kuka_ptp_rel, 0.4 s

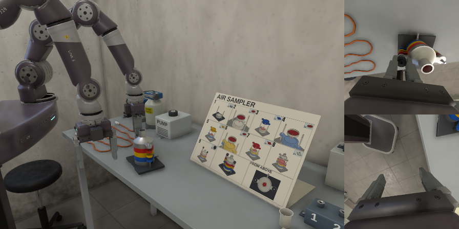R joints -24 20 24 121 0 15 87, 332 -67 148, 0 0 -100, 89 46 0, 92. L joints 3 26 31 98 1 26 -165, 424 210 130, -2 -1 -100, 32 -95 0, 24. Torso joints 812. Base. Camera 557 -794 523, 1 95 -31, 100 -2 -3

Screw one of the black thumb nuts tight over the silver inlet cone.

L: PTP_REL {A1 -0.02, A2 0.11, A3 -0.08, A4 -0.11, A5 -0.37, A6 0.21, A7 -0.29}
L: GRIP(19.8)
